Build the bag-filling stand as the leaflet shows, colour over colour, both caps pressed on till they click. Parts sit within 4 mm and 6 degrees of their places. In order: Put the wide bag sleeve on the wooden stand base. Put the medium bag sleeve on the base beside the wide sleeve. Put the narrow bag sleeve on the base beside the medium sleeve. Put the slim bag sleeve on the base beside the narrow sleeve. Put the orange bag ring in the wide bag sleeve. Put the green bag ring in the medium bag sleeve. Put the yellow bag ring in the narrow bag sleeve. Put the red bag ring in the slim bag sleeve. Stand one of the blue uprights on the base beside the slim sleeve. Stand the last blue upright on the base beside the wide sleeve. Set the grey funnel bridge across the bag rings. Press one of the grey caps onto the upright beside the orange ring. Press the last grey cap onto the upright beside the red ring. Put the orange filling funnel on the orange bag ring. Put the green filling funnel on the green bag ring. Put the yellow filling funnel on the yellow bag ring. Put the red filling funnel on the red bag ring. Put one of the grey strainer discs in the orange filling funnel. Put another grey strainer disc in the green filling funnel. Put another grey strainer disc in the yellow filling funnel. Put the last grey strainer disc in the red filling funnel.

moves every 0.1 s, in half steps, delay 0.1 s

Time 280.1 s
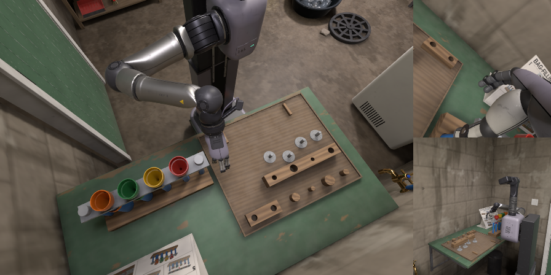C569 R510659296500600501523501403068t512499605i520579605m506580605r491534555e435628347

R622582533500468498500
R622582533498468498500
R622582533498466498500
R622582535500466498500
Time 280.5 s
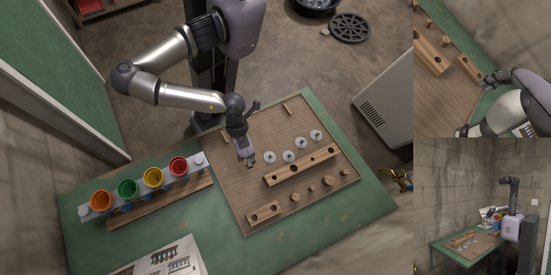C569 R529672301500600501540501408068t512499605i520579605m506580605r491534555e446617337

R622582535500466500500
R614576533500470500500
R598568528500474498500
R574560521500480498500
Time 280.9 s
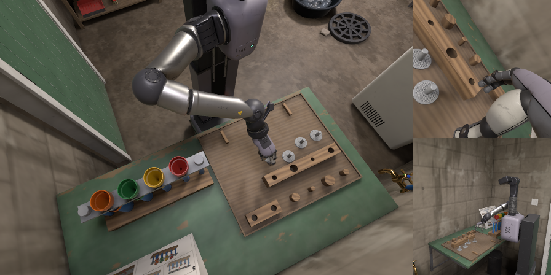C569 R549686306499600500556501417068t512499605i520579605m506580605r491534555e466612326

R550554514500486498500
R531542510
R516524507498496498500
hold
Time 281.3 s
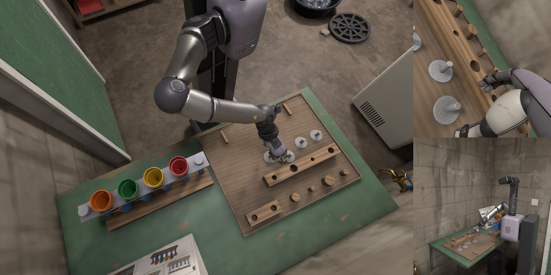C569 R559696308500600501564501423068t512499605i520579605m506580605r491534555e478615322

R503502503
hold
hold
R502518502t500504500i500495500m500496500
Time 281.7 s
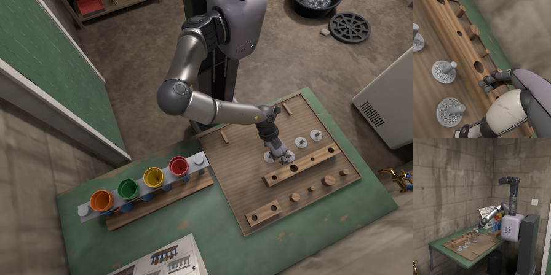C569 R559696309500600500564500423068t512499605i520579605m506580605r491534555e478616322

R503538503t500512500i500487500m500488500
R503550503502500500500m500488500e510534492
R501548504t500511500i500488500m500488500e507536492
R500532502t500510500i500490500m500488500
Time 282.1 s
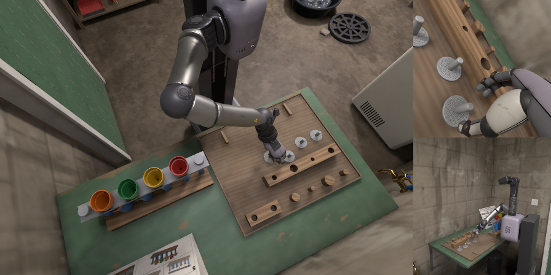C569 R560702309500600500564500423046t512509605i520568605m506569605r491534555e479619321

R500516502500500500500t500510500i500495500m500495500
Rt500503500i500495500m500495500
Rt500503500i500498500
hold
Rt501509498i499496499m499495499r500500499
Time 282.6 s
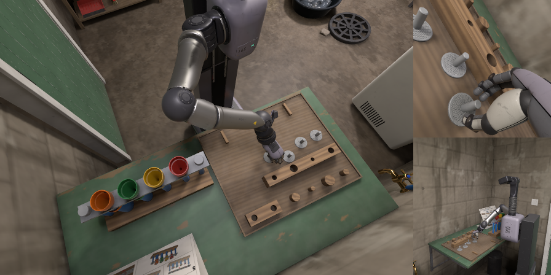C569 R559705309500600500564500423029t512518605i520559605m506560605r491534555e480622320

Rt500505500i500495500m500495500r500500501
Rt500504500m500495500
Rt500502500i500497500m500496500r500500501
Rt500503500i500495500m500495500
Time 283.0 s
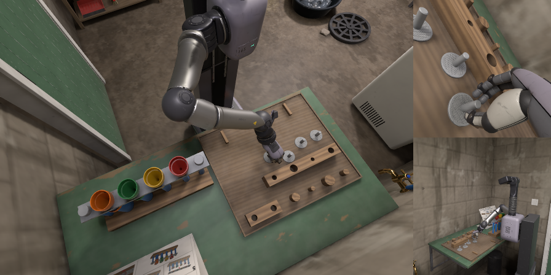C569 R559705309500600500564500423019t513523604i520555605m505555605r491534556e480622320

Rt500504500m500495500
Ri500496500m500495500
Rt500504500i500495500m500495500
Rt500504500i500495500m500495500
